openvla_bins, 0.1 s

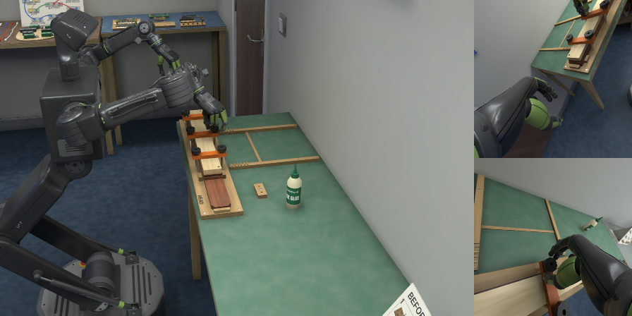R -82 -112 1880, 0 88 48, 88 23 -41, 38, tips 15 20 125, 23 73 125, 7 73 126, -10 41 65, -21 40 59. L -293 -352 2213, 0 87 49, -92 -19 35, 37, tips 15 -21 124, 23 -73 125, 6 -73 125, -10 -40 66, -22 -39 60. Base. Camera 916, 0 -87 -48

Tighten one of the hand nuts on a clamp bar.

128 128 128 128 88 106 100 128 128 128 128 128 128 128 128 128 128 128 128 128 128 128 128 128 128 128 128 128 98 128 128 128 128 128 128 128 128 128 128 128 128 128 128 128 128 128 128
